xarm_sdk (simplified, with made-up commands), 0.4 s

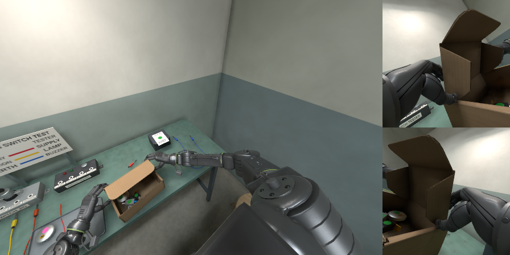R 553 -118 927, 34 73 -59, 54 36 76, 40, tips 15 16 104, 18 71 105, 4 66 105, -10 61 102, -23 63 92. L 532 80 931, 47 -66 -58, -58 26 -77, 44, tips 15 -13 104, 18 -69 105, 3 -69 105, -11 -70 102, -23 -71 92. Base. Camera 118 -53 1504, 61 -47 -64, -61 -79 0
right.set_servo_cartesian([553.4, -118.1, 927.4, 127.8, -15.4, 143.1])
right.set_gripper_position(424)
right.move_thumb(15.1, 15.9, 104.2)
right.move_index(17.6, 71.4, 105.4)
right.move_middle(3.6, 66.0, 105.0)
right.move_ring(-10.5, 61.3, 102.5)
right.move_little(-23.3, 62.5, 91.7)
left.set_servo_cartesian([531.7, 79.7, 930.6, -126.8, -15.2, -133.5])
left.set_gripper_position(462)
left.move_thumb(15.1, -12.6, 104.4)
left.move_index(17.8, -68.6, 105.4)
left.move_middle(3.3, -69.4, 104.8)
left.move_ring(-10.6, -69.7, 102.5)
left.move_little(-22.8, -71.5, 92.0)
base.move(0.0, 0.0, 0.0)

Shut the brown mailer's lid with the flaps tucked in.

right.set_servo_cartesian([553.7, -118.0, 924.7, 127.3, -14.9, 143.3])
right.set_gripper_position(264)
right.move_thumb(12.4, 22.3, 103.4)
right.move_index(17.5, 60.5, 105.4)
right.move_middle(3.9, 64.1, 105.1)
right.move_ring(-10.5, 61.2, 102.4)
right.move_little(-23.2, 62.8, 91.7)
left.set_servo_cartesian([539.6, 81.3, 929.9, -122.6, -13.9, -134.1])
left.set_gripper_position(545)
left.move_thumb(10.0, -4.4, 104.4)
left.move_index(17.8, -69.2, 105.3)
left.move_middle(3.3, -69.5, 104.7)
left.move_ring(-10.5, -69.2, 102.4)
left.move_little(-22.8, -71.6, 92.0)
base.move(0.1, -0.1, 0.0)
